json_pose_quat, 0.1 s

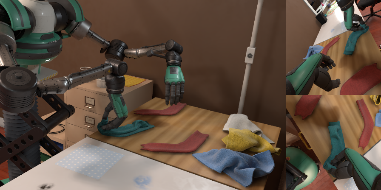R 397 -98 210, -59 -8 -80, 80 10 -60, 1, tips 16 37 125, 21 53 126, 4 52 127, -13 47 122, -28 48 109. L 586 112 263, 1 0 -100, -25 97 0, 42, tips 15 -18 124, 21 -75 125, 4 -75 126, -13 -76 122, -27 -78 109. Base. Camera 748 -1022 670, -22 92 -33, 97 25 7
{"right": {"position": [0.397, -0.098, 0.210], "rotation": [0.206, -0.627, -0.713, 0.237], "gripper": 0.001, "thumb": [0.016, 0.037, 0.125], "index": [0.021, 0.053, 0.126], "middle": [0.004, 0.052, 0.127], "ring": [-0.013, 0.047, 0.122], "little": [-0.028, 0.048, 0.109]}, "left": {"position": [0.586, 0.112, 0.263], "rotation": [0.004, -0.123, 0.992, 0.002], "gripper": 0.042, "thumb": [0.015, -0.018, 0.124], "index": [0.021, -0.075, 0.125], "middle": [0.004, -0.075, 0.126], "ring": [-0.013, -0.076, 0.122], "little": [-0.027, -0.078, 0.109]}, "base": [0.000, 0.000, 0.000]}

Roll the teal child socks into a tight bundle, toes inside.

{"right": {"position": [0.402, -0.097, 0.211], "rotation": [0.250, -0.611, -0.693, 0.291], "gripper": 0.000, "thumb": [0.017, 0.056, 0.119], "index": [0.020, 0.043, 0.122], "middle": [0.004, 0.044, 0.124]}, "left": {"position": [0.586, 0.113, 0.263], "index": [0.021, -0.076, 0.125]}}
